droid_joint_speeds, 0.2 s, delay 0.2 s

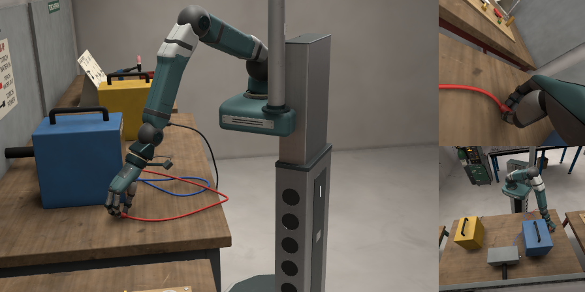R joints -71 54 101 -16 -13, 252 573 870, 15 3 -99, 16 99 5, 12, tips 15 34 124, 21 61 126, 4 61 125. Torso joints 728. Base. Camera -631 1584 1507, 46 -83 -32, -88 -47 -3

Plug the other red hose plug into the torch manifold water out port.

[0.00, 0.03, -0.02, -0.01, 0.00, 0.88, 0.000, 0.000, 0.000, 0.000, 0.000, 0.000, 0.000, 0.000, 0.000, 0.000, 0.000, 0.000, 0.00]
